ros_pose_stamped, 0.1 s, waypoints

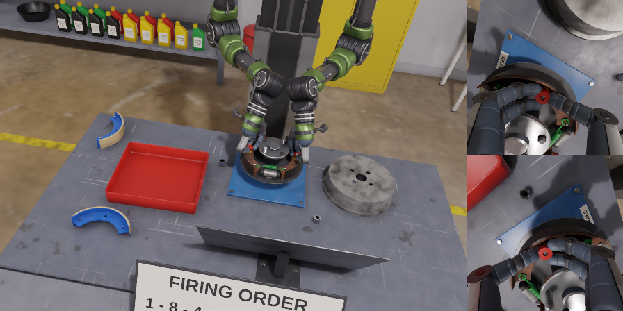R 412 -68 953, -5 2 -100, -88 47 5, 10, tips 0 -16 128, 12 12 131, -12 10 131. L 417 83 952, -5 -2 -100, 92 39 -5, 6, tips 0 11 128, 12 -14 130, -12 -10 130. Base. Camera 1407 -44 1821, -74 -6 -67, -14 99 7
right_pose: {position: {x: 0.4118, y: -0.0683, z: 0.9529}, orientation: {x: 0.516, y: -0.856, z: -0.021, w: 0.014}}
right_gripper: {position: 0.0101}
right_thumb: {thumb_x: 0.0000, thumb_y: -0.0163, thumb_z: 0.1278}
right_index: {index_x: 0.0115, index_y: 0.0120, index_z: 0.1310}
right_middle: {middle_x: -0.0115, middle_y: 0.0098, middle_z: 0.1308}
left_pose: {position: {x: 0.4167, y: 0.0826, z: 0.9516}, orientation: {x: -0.552, y: -0.833, z: 0.023, w: 0.014}}
left_gripper: {position: 0.0059}
left_thumb: {thumb_x: 0.0000, thumb_y: 0.0113, thumb_z: 0.1277}
left_index: {index_x: 0.0115, index_y: -0.0137, index_z: 0.1299}
left_middle: {middle_x: -0.0115, middle_y: -0.0097, middle_z: 0.1299}
base: {forward: 0.0000, left: 0.0000, turn_left: 0.000}

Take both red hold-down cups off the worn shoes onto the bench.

right_pose: {position: {x: 0.4122, y: -0.0681, z: 0.9520}, orientation: {x: 0.511, y: -0.859, z: -0.023, w: 0.015}}
right_gripper: {position: 0.0000}
right_thumb: {thumb_x: 0.0000, thumb_y: -0.0093, thumb_z: 0.1244}
right_index: {index_x: 0.0115, index_y: 0.0066, index_z: 0.1269}
right_middle: {middle_x: -0.0115, middle_y: 0.0023, middle_z: 0.1268}
left_pose: {position: {x: 0.4160, y: 0.0829, z: 0.9514}, orientation: {x: -0.551, y: -0.834, z: 0.024, w: 0.014}}
left_gripper: {position: 0.0000}
left_thumb: {thumb_x: 0.0000, thumb_y: 0.0014, thumb_z: 0.1212}
left_index: {index_x: 0.0115, index_y: -0.0042, index_z: 0.1253}
left_middle: {middle_x: -0.0115, middle_y: -0.0024, middle_z: 0.1256}
base: {forward: 0.0001, left: 0.0005, turn_left: 0.000}
